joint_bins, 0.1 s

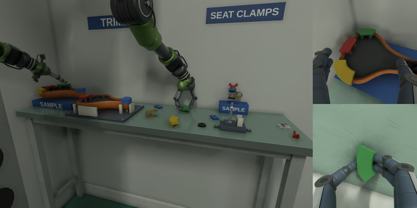R joints 18 23 43 -43 -44 -107, 562 -433 22, 0 0 -100, -42 91 0, 31, tips 0 -24 145, 12 24 147, -12 24 146. L joints 21 -17 96 58 -51 32, 510 303 145, 77 26 -58, 24 -96 -12, 126, tips 0 75 145, 12 -74 147, -12 -74 147. Torso joints 813. Base. Camera -316 -476 285, 94 21 -28, 21 -98 0

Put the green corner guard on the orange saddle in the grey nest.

128 125 135 131 125 124 31 128 129 128 128 126 128 128 127 127 128 128 128 128 128 128 255 128 128 128 128 128 128 128 128 128 128 128 128 128
